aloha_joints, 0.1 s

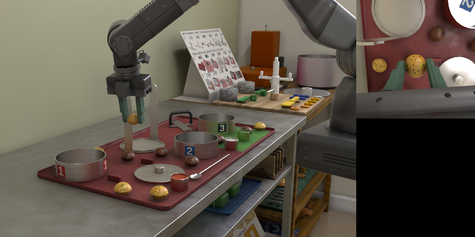R joints -40 55 73 -11 57 118, 563 290 123, 5 -17 -98, -95 -31 0, 36. Torso joints 482. Base. Camera -274 1073 406, 63 -73 -24, -76 -65 0
[-0.697, 0.954, 1.267, -0.198, 1.000, 2.063, 0.33, 0.482, 0.000, 0.000, 0.000]

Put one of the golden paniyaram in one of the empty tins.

[-0.741, 1.030, 1.119, -0.160, 1.096, 2.240, 0.33, 0.482, 0.000, 0.000, 0.000]
